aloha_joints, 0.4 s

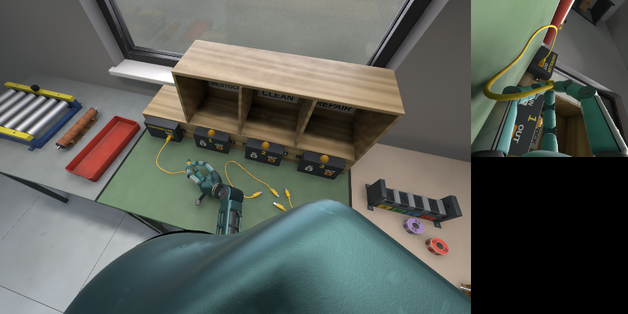R joints 48 -4 95 41 -62 -58, 494 -198 74, 100 1 -1, 1 -2 100, 5, tips 0 -13 152, 14 8 152, -3 2 150. Torso joints 706. Base. Head -43 57. Camera 81 -48 768, 39 -37 -84, -69 -73 0
[0.834, -0.069, 1.660, 0.719, -1.075, -1.020, 0.04, 0.000, -0.013, 0.152, 0.014, 0.008, 0.152, -0.003, 0.002, 0.150, 0.706, 0.000, 0.000, 0.000, -0.757, 0.999]

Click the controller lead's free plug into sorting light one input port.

[0.721, -0.061, 1.607, 0.694, -0.894, -0.513, 0.00, 0.001, -0.001, 0.145, 0.001, -0.005, 0.142, -0.002, 0.001, 0.149, 0.706, 0.000, 0.000, 0.000, -0.757, 0.999]
